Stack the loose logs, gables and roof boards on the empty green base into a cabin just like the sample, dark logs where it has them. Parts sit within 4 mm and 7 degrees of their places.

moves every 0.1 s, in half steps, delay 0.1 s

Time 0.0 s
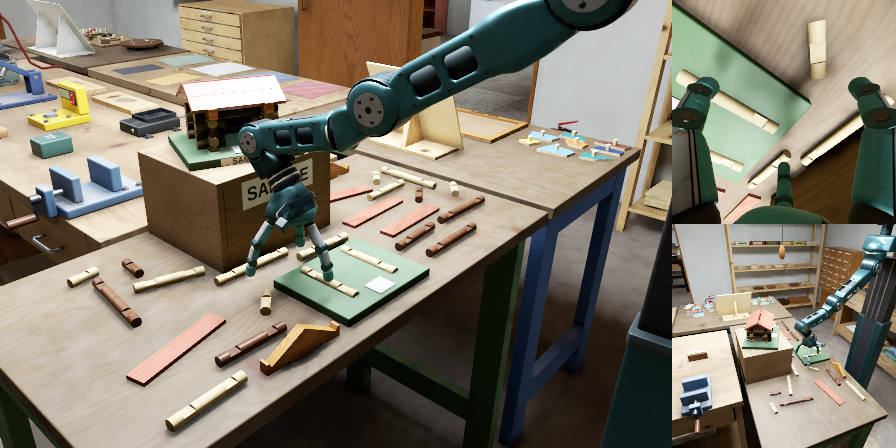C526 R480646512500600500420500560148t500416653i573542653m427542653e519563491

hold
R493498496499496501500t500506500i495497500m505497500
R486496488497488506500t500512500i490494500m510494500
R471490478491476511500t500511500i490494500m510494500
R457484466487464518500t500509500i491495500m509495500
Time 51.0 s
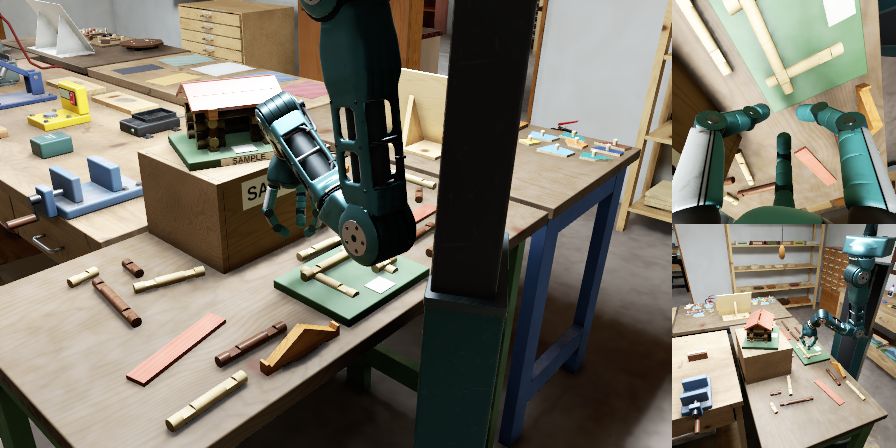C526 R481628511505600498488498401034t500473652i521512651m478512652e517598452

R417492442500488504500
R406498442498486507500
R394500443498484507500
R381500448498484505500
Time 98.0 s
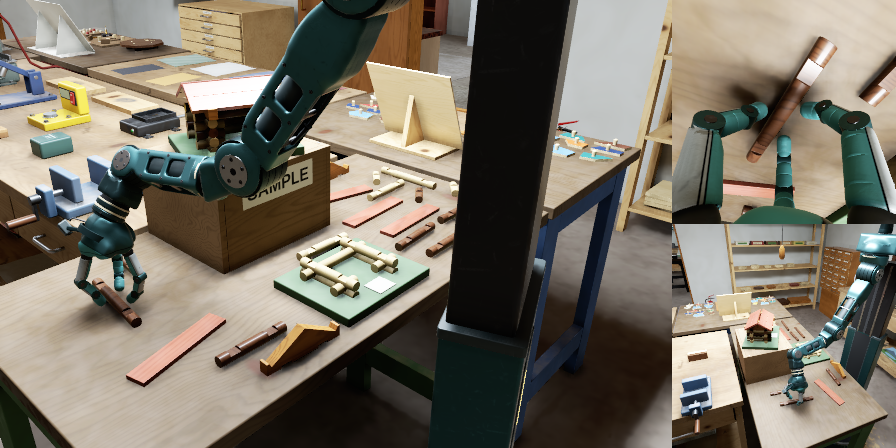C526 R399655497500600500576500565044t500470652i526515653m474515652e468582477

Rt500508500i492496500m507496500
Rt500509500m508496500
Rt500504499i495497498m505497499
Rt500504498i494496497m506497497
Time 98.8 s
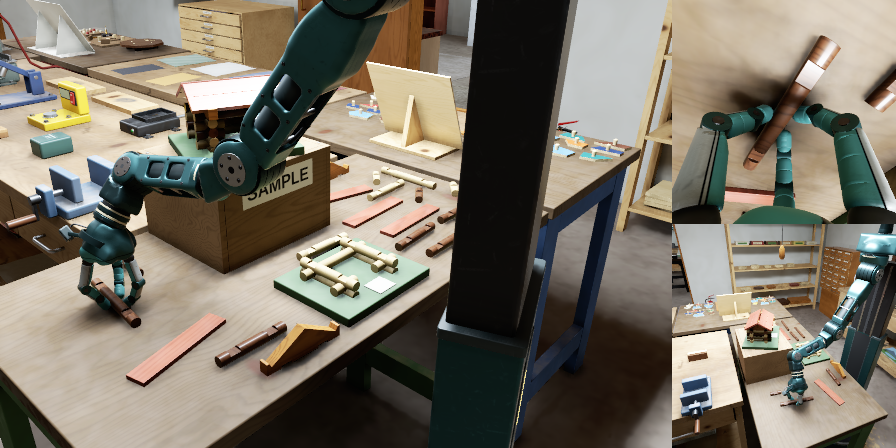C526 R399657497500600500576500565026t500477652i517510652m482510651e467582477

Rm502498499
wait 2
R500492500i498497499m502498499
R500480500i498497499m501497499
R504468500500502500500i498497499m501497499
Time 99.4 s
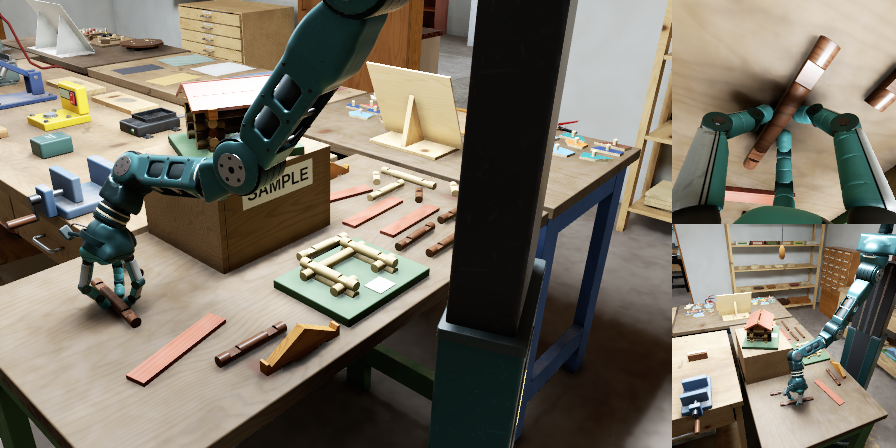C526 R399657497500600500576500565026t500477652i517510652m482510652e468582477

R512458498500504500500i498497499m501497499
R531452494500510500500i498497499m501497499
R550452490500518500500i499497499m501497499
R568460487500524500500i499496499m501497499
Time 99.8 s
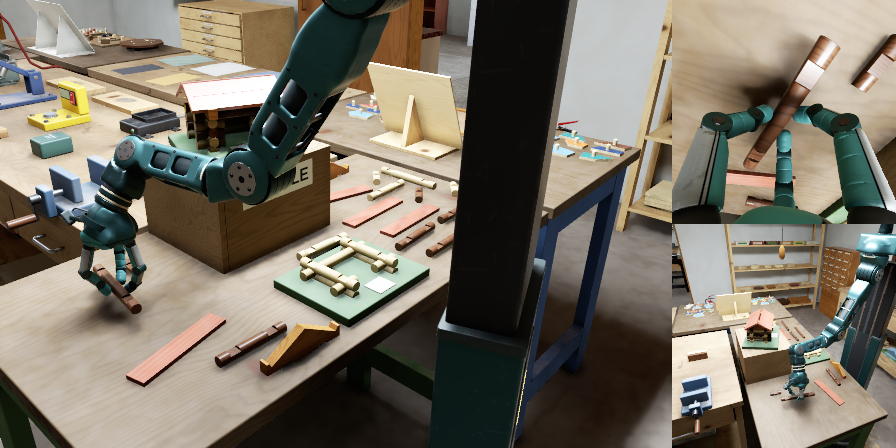C526 R402648496500600500578500562026t500477652i517510652m482510652e473586474

R585468484501530497500t500506498i499496499m501497499
R606476484501538497500i499496499m501497499
R620482485499544498500i499496499m501497499
R629490492500548500500i499496499m501497499
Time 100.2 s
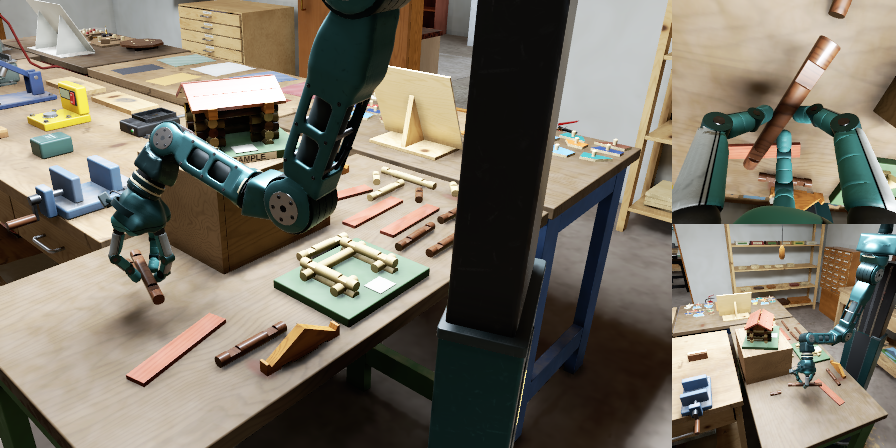C526 R420641493500600500590500543026t500477652i517510652m482510652e490594465

R633496501500550500500i499496499m500496499
R634500514499552498500i499496499m500496499
R631500525501554497500i499496499m501496499
R625502538501552497500i499496499m501496499
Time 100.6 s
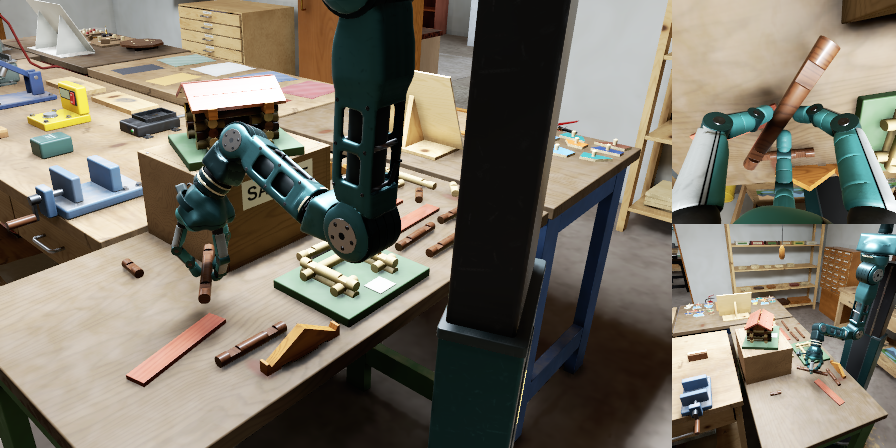C526 R448639493499600500600501508026t500477652i517510652m482510651e512597450

R616502547501550497500i499496499m501496499
R609502558501548497500i499496499m500496499
R606504566501546497500i499496499m500496499
R603506577501546497500i499496499m500496499
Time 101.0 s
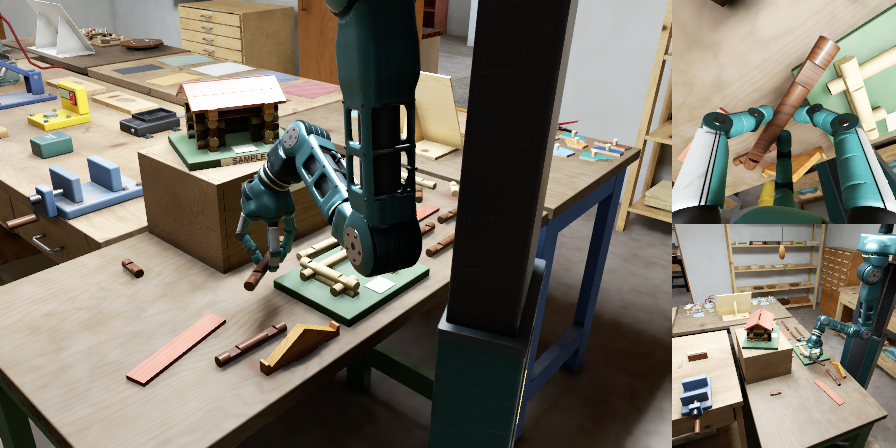C526 R474639503499600500596501471026t500477652i517510652m482510651e516596439

R602508583501546497500i499496499m500496500
R589510576501540497500i499496499m500496500
R569510562501532497500i499496499m501496500
R546512545501524497500i499496499m501496499
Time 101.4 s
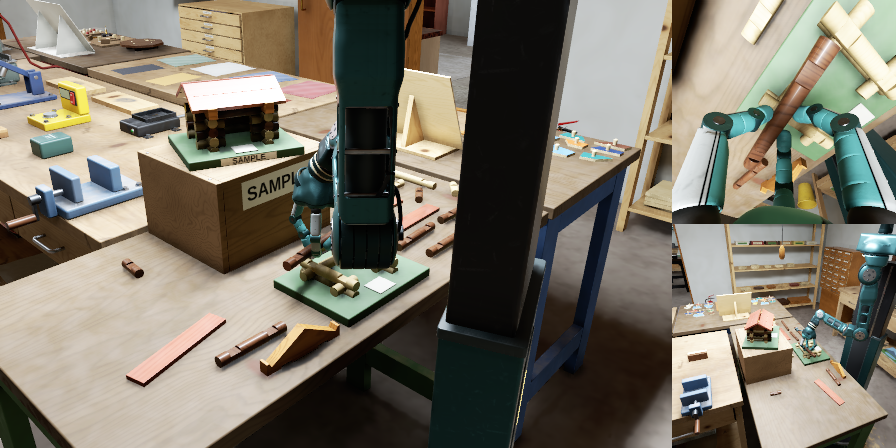C526 R494640519499600500581501442026t500477652i517510652m482511652e510597444

R529514527501514497500i499496499m501496499
R513510511i499496499m501496499
R505502504502502499500i499496499m500496499
R500500500i499496499m500496499
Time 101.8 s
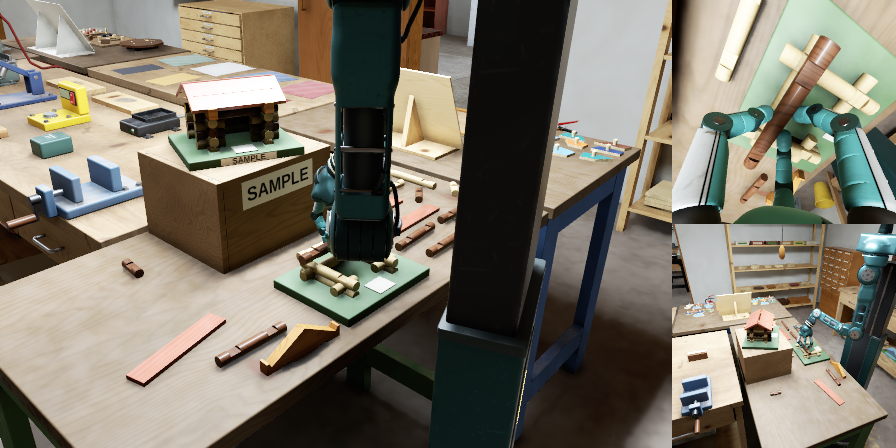C526 R502643526500600499574500432026t500477652i517510652m482510652e510597449

R500500500502500499500i499496499m500496499
Ri499496499m501496499
R500502500i499496499m501496499
R500508500i499496499m501496499
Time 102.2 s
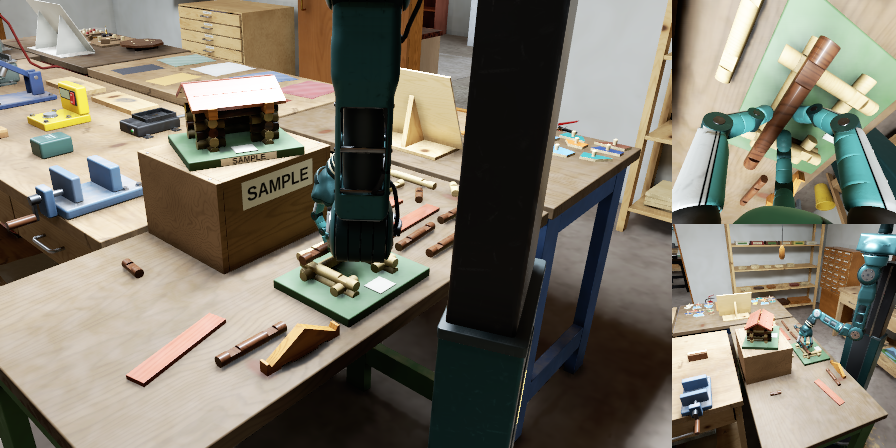C526 R502643526500600500573500432026t500477652i517510652m482510652e510597449

R500516500i499496499m501496499
R500516500i499497499m501496499
R500512500i499497499m501496499
Ri499496499m501496499
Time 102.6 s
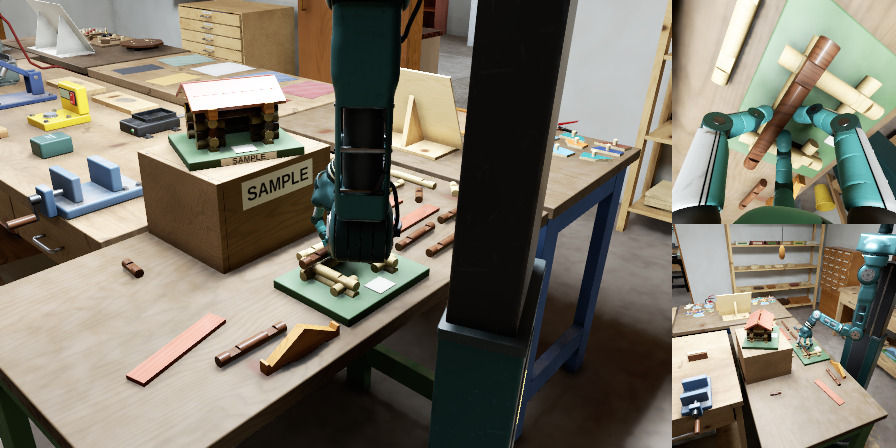C526 R502645526500600500573500432026t500477652i517510652m482510652e510597448

R500504500i499496499m501496499
Ri499496499m500496499
R499502498i499496499m500497499
R497502499i499496499m500497499
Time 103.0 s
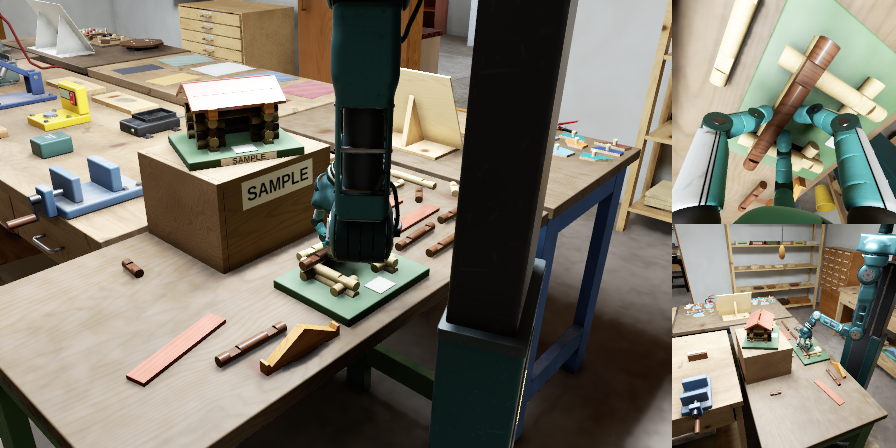C526 R502646526500600501573500432026t500477652i517510652m482510652e510597448

Ri499496499m500497499
R499502503i499496499m500497500
R502502503i499496499m500497500
Ri499496499m501496500
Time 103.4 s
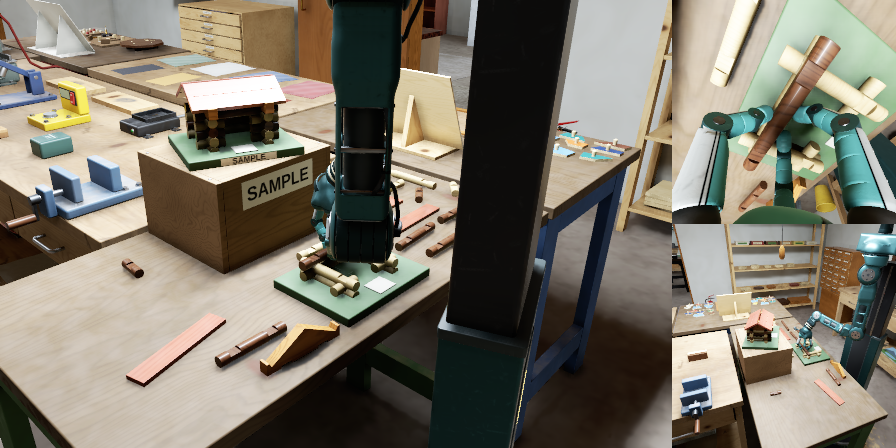C526 R501646526500600501573500432026t500478652i517510652m482510651e510597448

R503504501i499496499m501496499
R502506499i499496499m501496499
R499508498i499496499m500497499
Ri499496500m500497500
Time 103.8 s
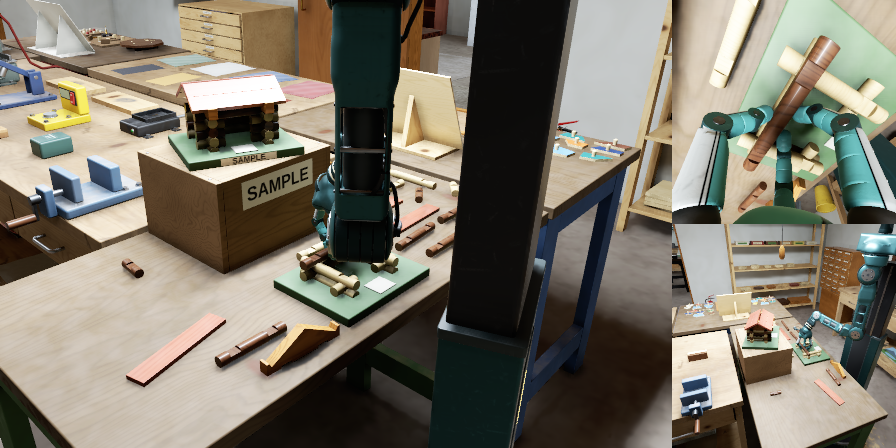C526 R502646526500600501573500432025t500478652i517510652m482510651e510597448

Ri499496500m500497500
Ri499497499m500497500
Ri499497499m500497500
Ri499497499m500497500
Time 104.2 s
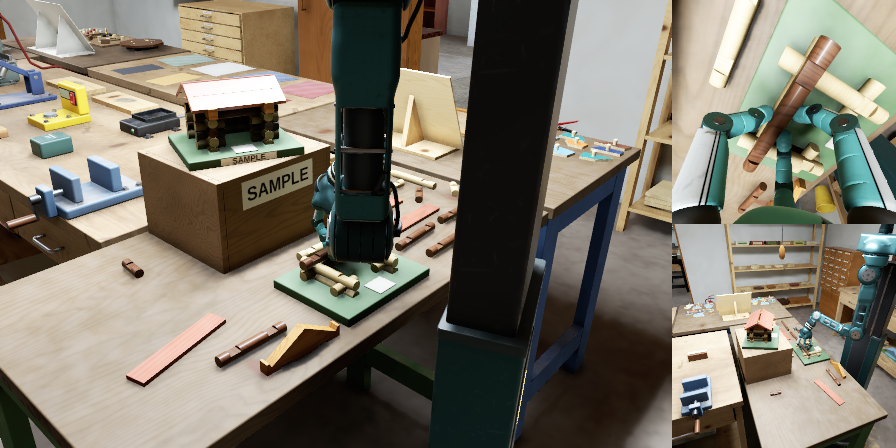C526 R502647526500600501573501432025t500478652i517510652m482510651e510597448

Ri499497499m500497499
R499500498i500497499m500497499
R499492498i500497499m500497499
R500488500i499497500m500497500
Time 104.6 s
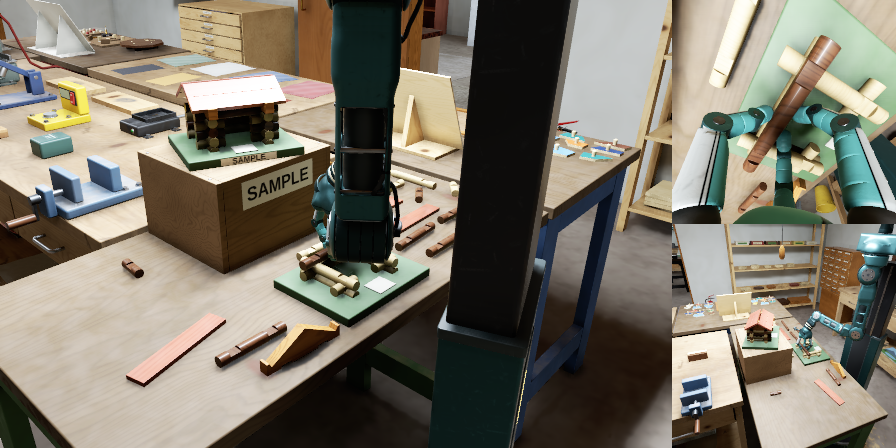C526 R502647526500600501573500432025t500477652i517510652m482510651e510597448

R501488502i499497500m500497500
R500492500i499496500m500497500
Ri499496499m501496499
Ri499496499m501496499
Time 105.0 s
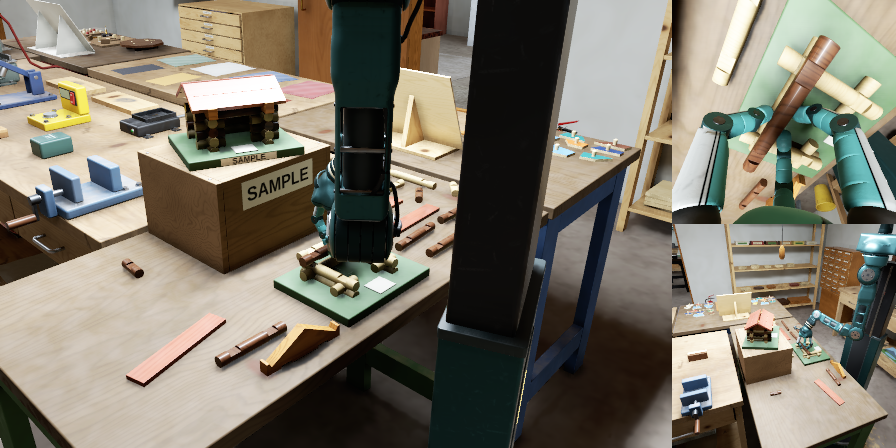C526 R502644526500600501573500432026t500477652i517510652m482510652e510597448

Ri499496499m500497499
Ri499497499m500497499
R501502502i499496499m500497500
R501504502i499496499m500497500
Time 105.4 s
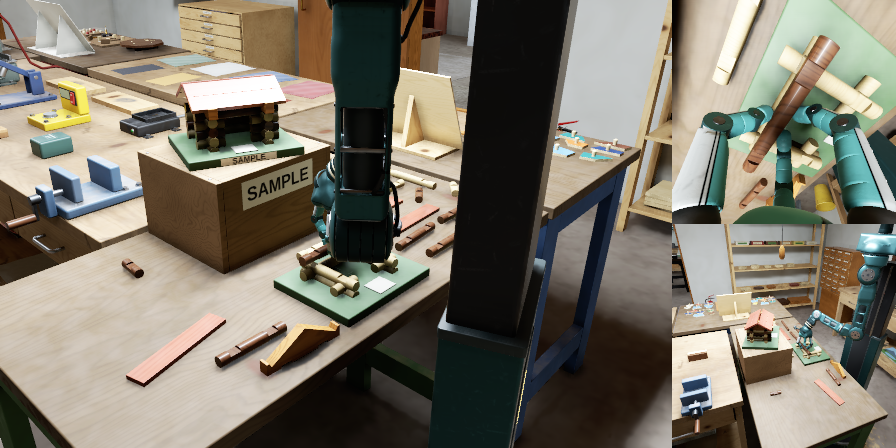C526 R502644526500600500573500432025t500477652i517510652m482510651e510597448

R500506500i499496499m500497500
R500508500i499497499m501496499
R500508500i499497499m501496499
R500506500i499496499m500497499
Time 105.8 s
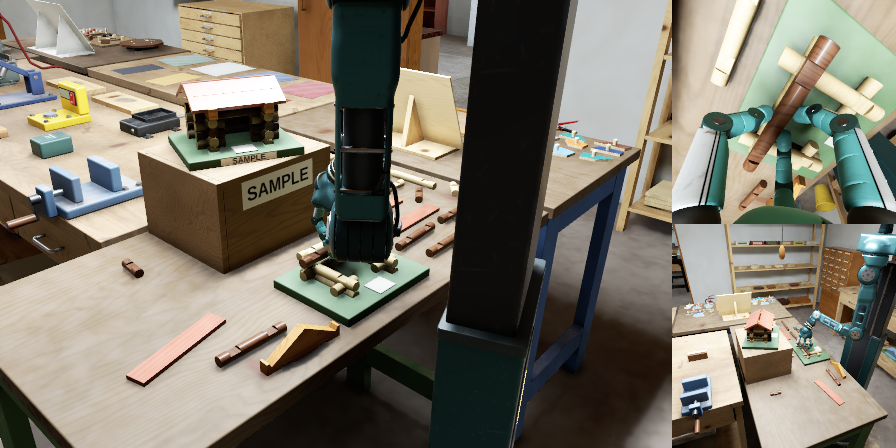C526 R502646526500600500573500432026t500477652i517510652m482510652e510597448

R499502498i499496499m500497499
R500500496i499496499m500497499
R498500497i499496499m500497499
R497500502i499496499m500497500
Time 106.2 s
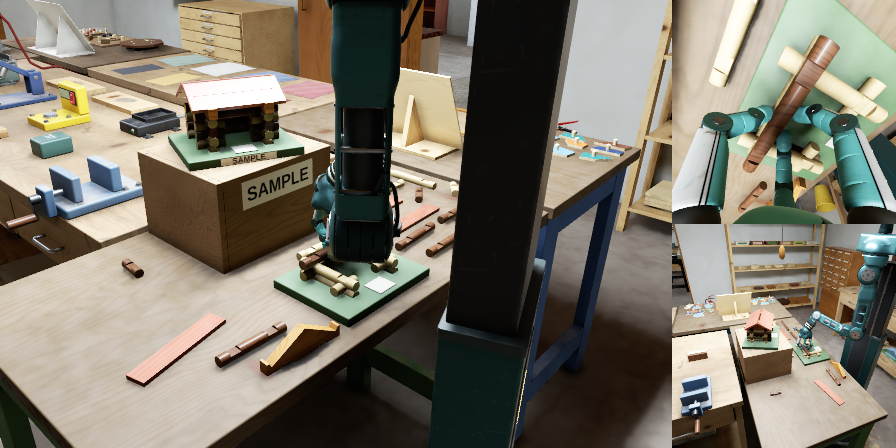C526 R502646526500600501573500432025t500477652i517510652m482510652e510597448

R498500505i499496499m500497500
R504500507i499496499m500497500
R506502503i499496499m501496499
R506502499i499496499m501496499
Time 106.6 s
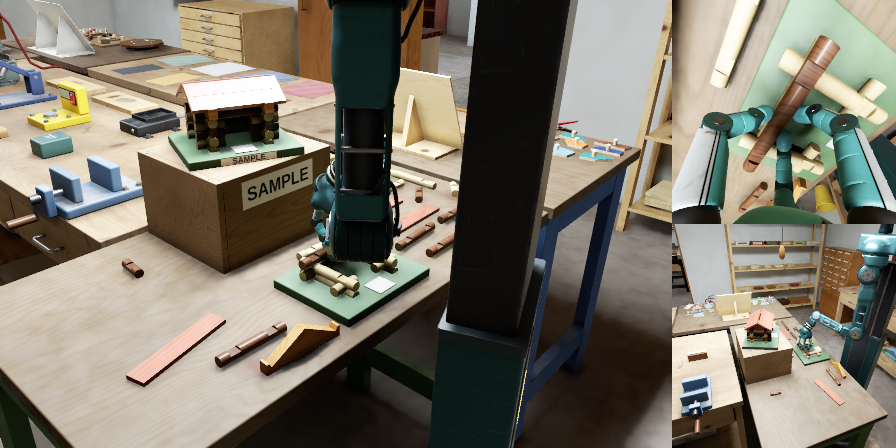C526 R502647526500600500573500432026t500477652i517510652m482510652e510597449

R501502497i499496499m500497499
R498504497502502499500i499496499m500497499
R496504497i499496499m500497499
Ri499496499m500497500
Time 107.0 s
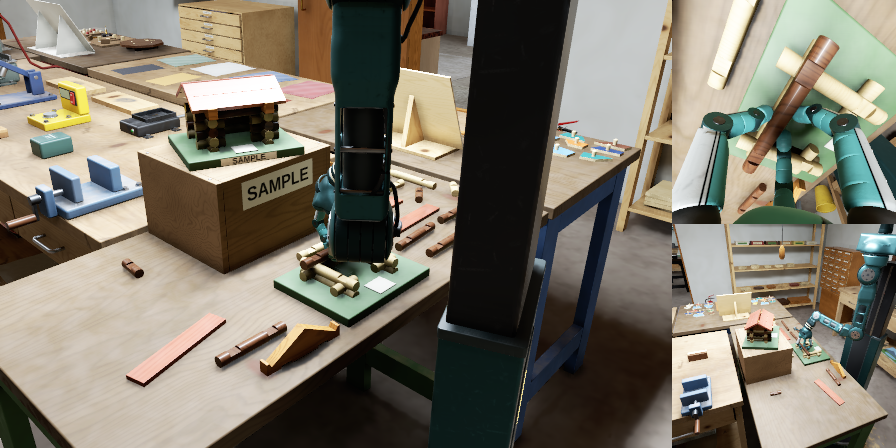C526 R502647526501600501573500432025t500477652i517510652m482510652e510597448

R500500500i499496499m500497500
Ri499496499m500497500
Rt500505498i500497499m500497499
Rt500502499i500499499m500499499
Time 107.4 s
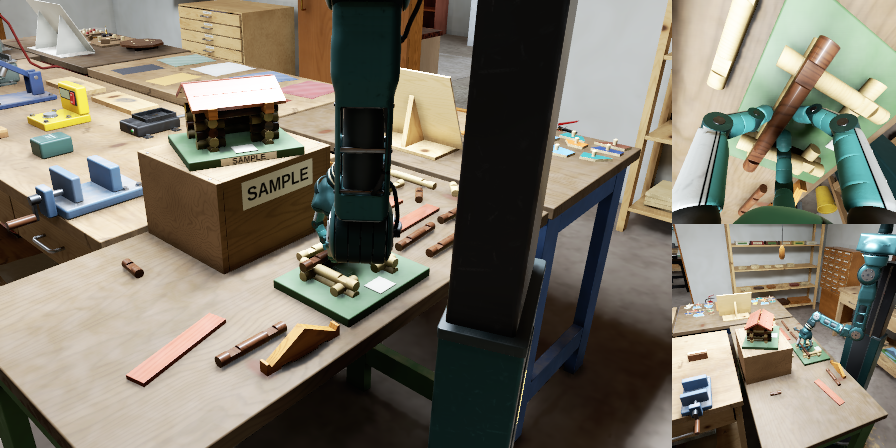C526 R502647526501600501573500432026t500477652i517510652m482510652e510597448

Rt500499500i501500500m499500500
Rt500499500m499501500
Rt500499500i502501501m498501501
Rt500498499i503502500m497502500
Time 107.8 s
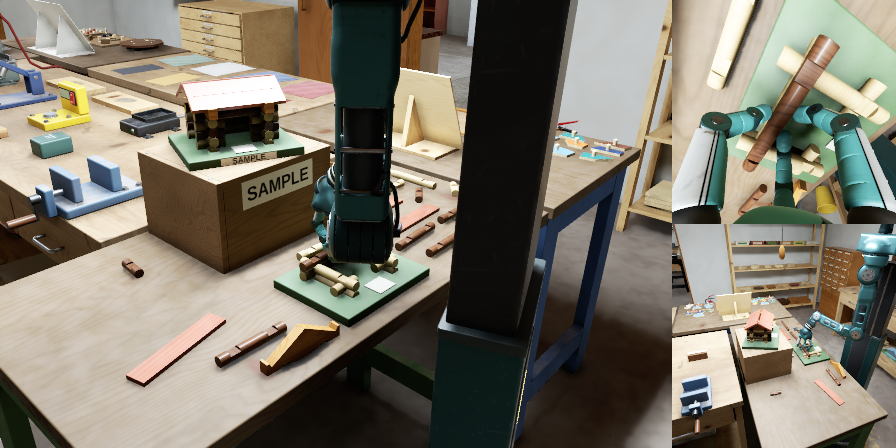C526 R502647526501600501573500432028t500475653i518510652m482511652e510597448

Rt500497500i503502500m497502500
Rt500498500
Ri503502500m498501500
R500496500t500497500i505503500m496502500
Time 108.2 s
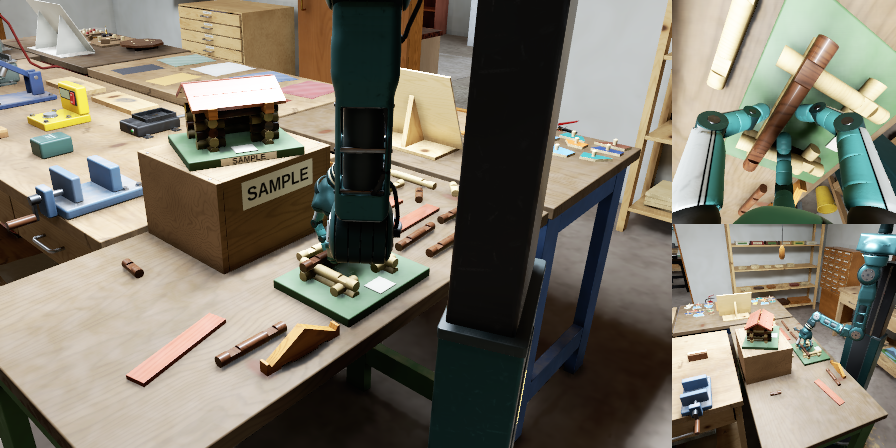C526 R502647526501600501573500432034t500473652i521512652m478513652e510597448

R502492499
R502484499t500498500m497502501
R499476498
R488468486498496501500
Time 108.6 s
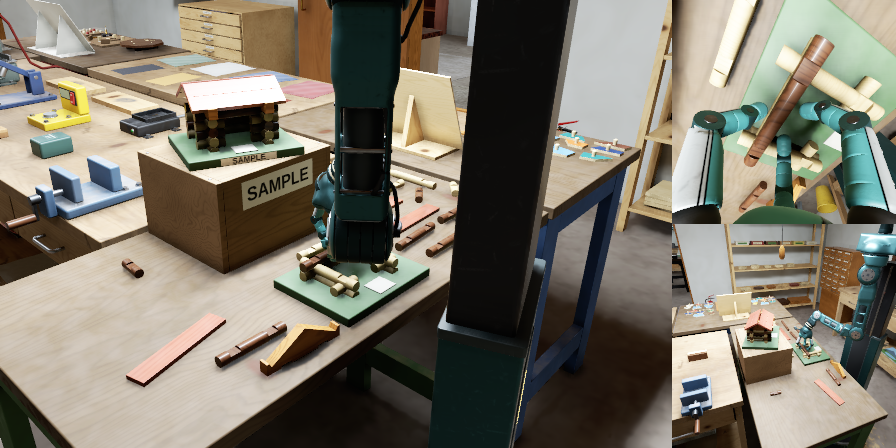C526 R502645526501600501573500431042t500470652i525515652m475515652e510597448

R470462471498490501500t500502500i499499500m501499500
R447466447499484498500t500502499i497498499m503498499
R428474428499480498500t500501500i499500500m501499500
R416482421498476501500t500502499i498499499m503499499
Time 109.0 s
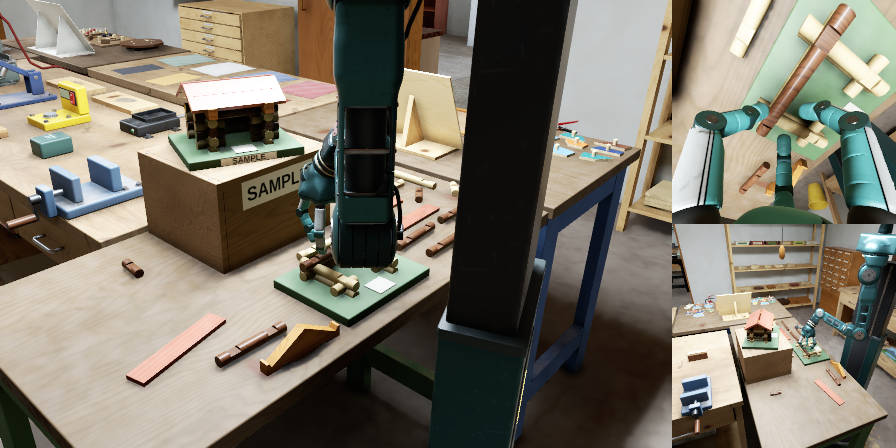C526 R494638517501600501579499438039t500472652i524514652m476514652e510597444

R415488422498476501500t500504499i496497499m505497498
R415494431499476503500t500499500i500500501m501500500
R415496442499476503500t500502500i497498499m503498499
R409498453498474501500t500499501i502501501m498501501
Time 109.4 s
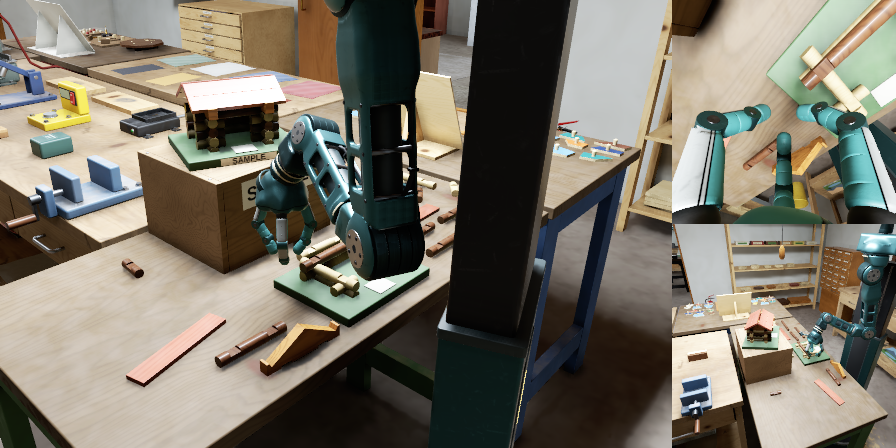C526 R475635502501600501588499453035t500473652i522513652m478512651e517595436

R400498460498472501500m498501501
R387500474499470503500
R378502491499468503500
R376502512497466502500
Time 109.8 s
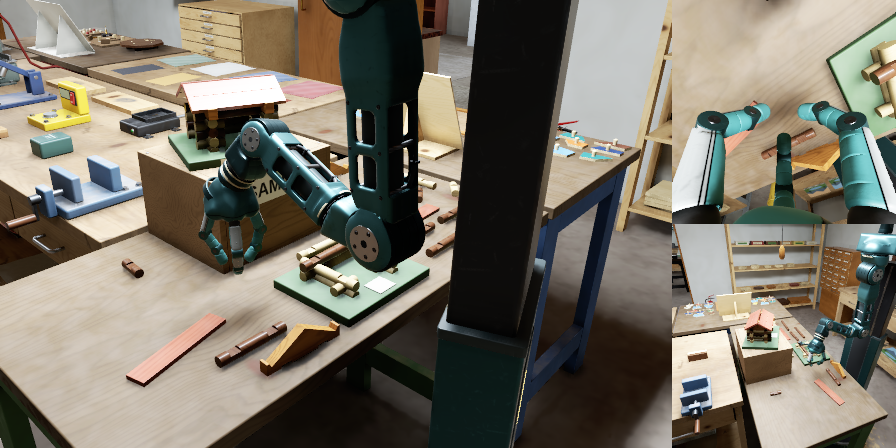C526 R453635494501600501596499473037t500473652i523513652m477513652e518597445

R376502533497466502500
R382504551499470503500
R387506561499470503500
R400510568499472503500
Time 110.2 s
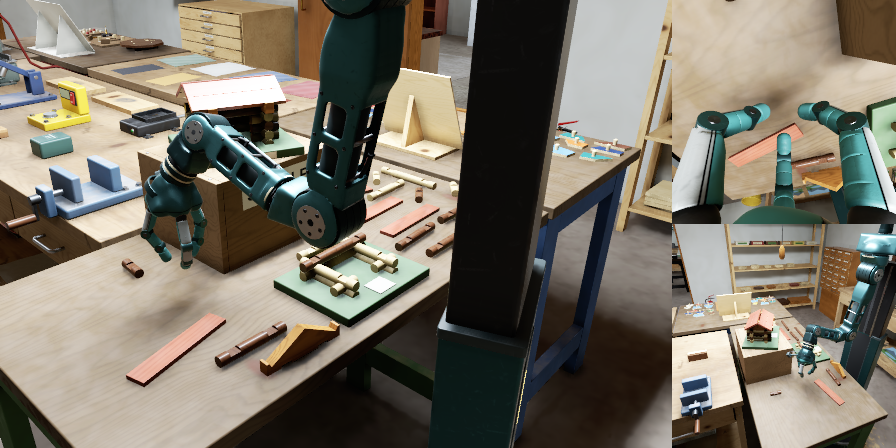C526 R427636501501600500600499497037t500473652i523513652m477513652e498596461

R410514569499476503500
R422520565501480502500
R432524559502484503500
R450528546502488503500
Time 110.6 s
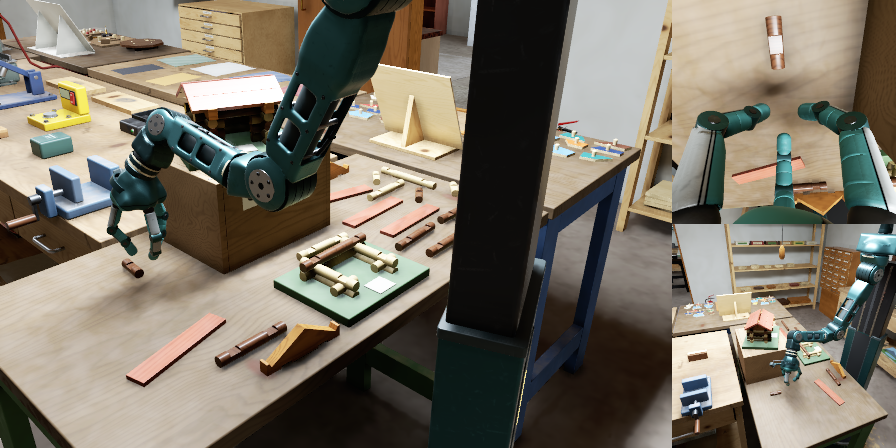C526 R407641516501600500599499516037t500473652i523513652m477513652e476586479

R468528532501492502500
R481526520501494502500
R492522509
R498514505
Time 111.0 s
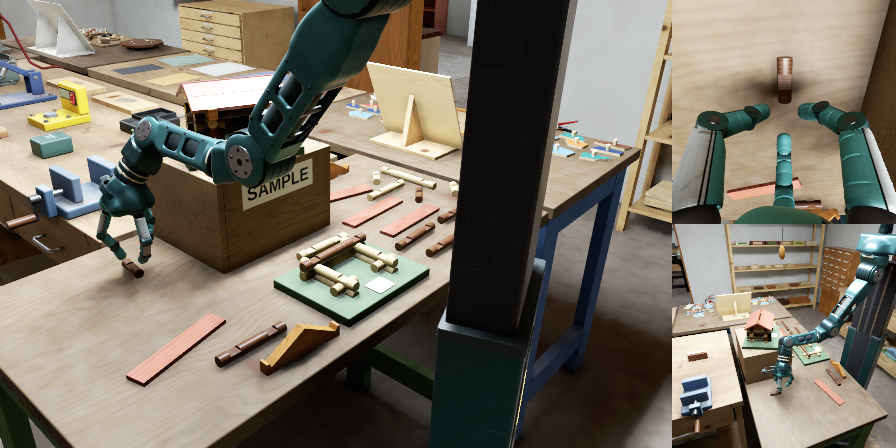C526 R402646520501600500598499521037t500473652i523513652m477513652e471581483

R499504503
hold
hold
R497518499498502501500
R497536499
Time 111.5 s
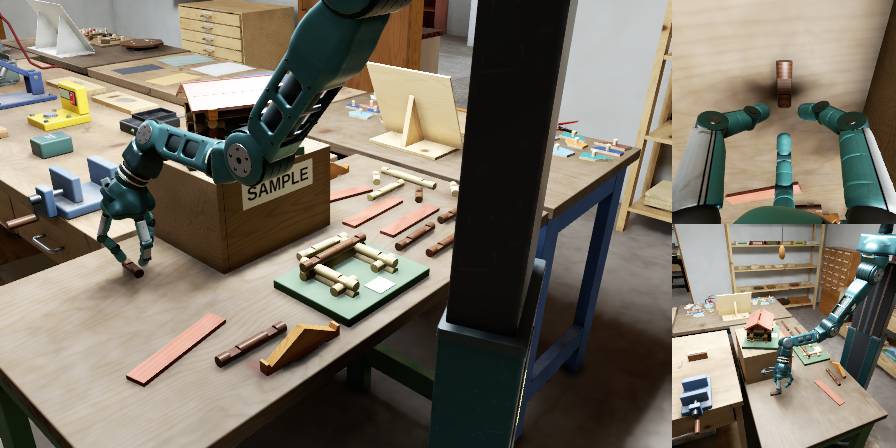C526 R402647521500600500598500521037t500473652i523513652m477513652e471581484

R498542501
R500536500
R500524500
R500514500t500502500i498499500m502499500
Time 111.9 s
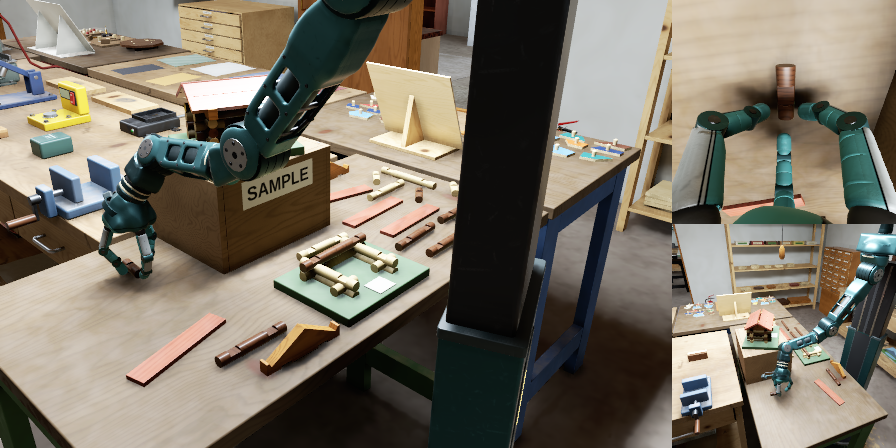C526 R402655521500600499598500520037t500473652i523513652m477513652e469579485

R500506500t500508500i493496500m507496500
R500502500t500512500i490494500m510494500
Rt500502499i497498499m503498499
Rt500503498i494497497m506497497
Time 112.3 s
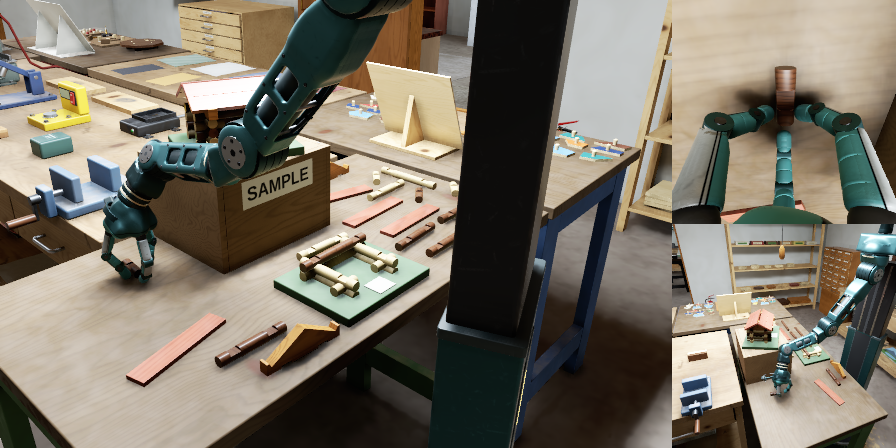C526 R402657521500600499598500520024t500480652i518510653m482510653e468578486

Rt500503498
Rt500505499m504497499
hold
hold
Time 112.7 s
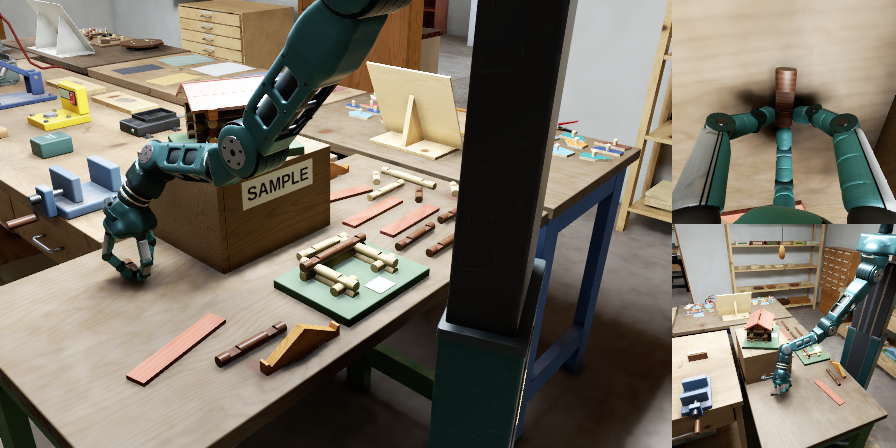C526 R402657521500600499598500520019t500481652i516509652m487507650e468578486

hold
R500492500
R500482500
R502466499
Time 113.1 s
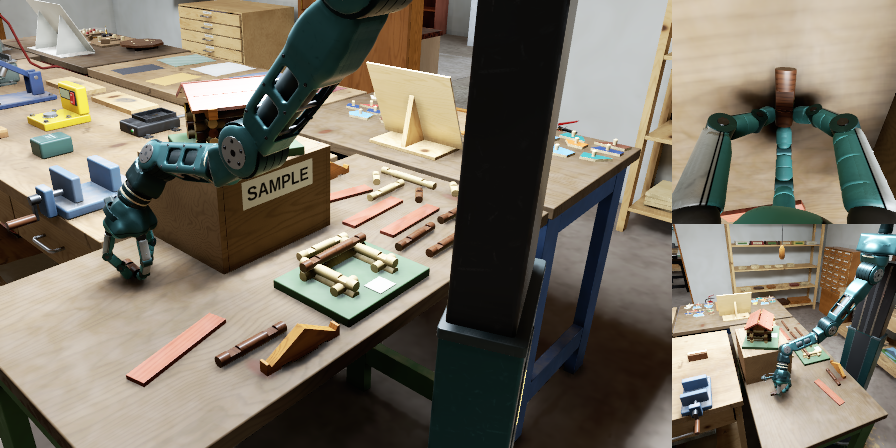C526 R402656521500600499598500520017t500481652i516510652m489507650e468579485

R505450497500502500500
R513434495500506500500
R525426488499510498500
R541428479499514498500
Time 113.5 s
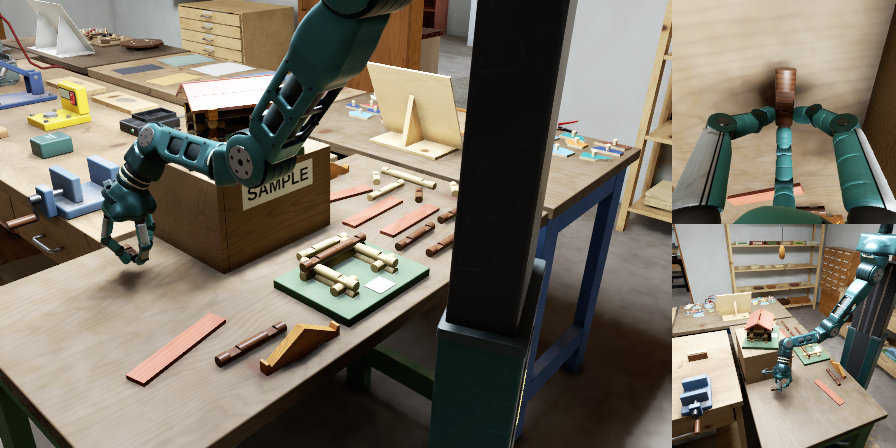C526 R403646520499600500598501518017t500481652i516510652m489507650e472582483

R556434473500520500500
R573446466499526498500
R586456461499530498500
R603468458499536498500
